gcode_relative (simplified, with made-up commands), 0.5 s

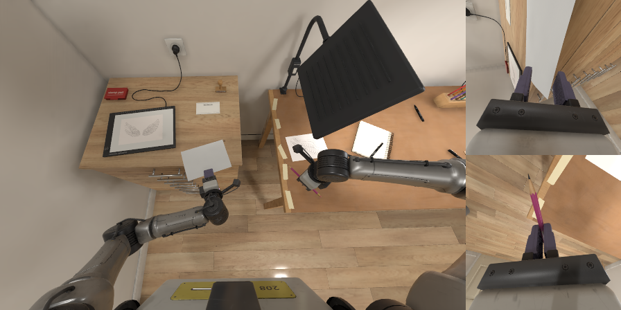R 337 -272 206, 0 0 -100, 64 -77 0, 7. L 374 95 126, 83 23 -50, -49 -14 -86, 40. Base. Camera 216 -1 781, 36 0 -93, -1 -100 0

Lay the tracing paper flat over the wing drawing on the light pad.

T1 G91 G1 X0.0 Y0.0 Z0.0 A0.0 B0.0 C0.0 S0.5
T2 G91 G1 X-1.6 Y-2.6 Z-28.7 A-0.1 B0.0 C1.2 S39.5
